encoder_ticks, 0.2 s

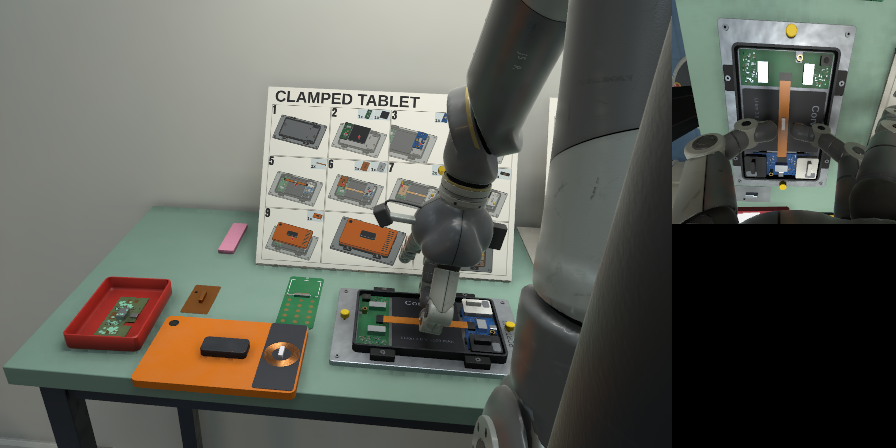R joints 27 10 2 129 0 48 -19, 435 -126 32, 7 13 -99, 89 -46 0, 15, tips 0 -20 158, 30 124 157, 0 18 160, -30 123 159. Torso joints 666. Base. Camera -76 219 476, 82 -33 -46, -37 -93 2
2351,2158,2076,3520,2043,2592,1835,15,0,-20,158,30,124,157,0,18,160,-30,123,159,666,0,0,2048

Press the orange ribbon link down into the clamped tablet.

2293,2162,2068,3514,1935,2586,1965,14,0,-20,158,30,124,158,0,18,160,-30,125,157,666,0,0,2048
